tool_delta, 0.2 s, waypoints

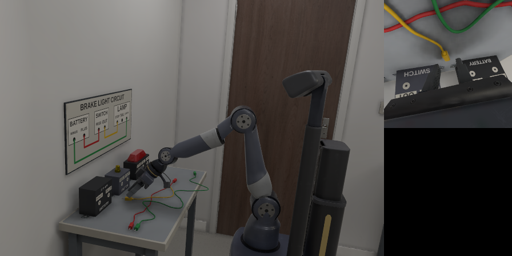R -220 574 1240, -67 74 -4, 6 0 -100, 36. Base. Camera 1461, 1 22 97, 100 -7 0

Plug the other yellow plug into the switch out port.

R511500512500500500500 B500500500
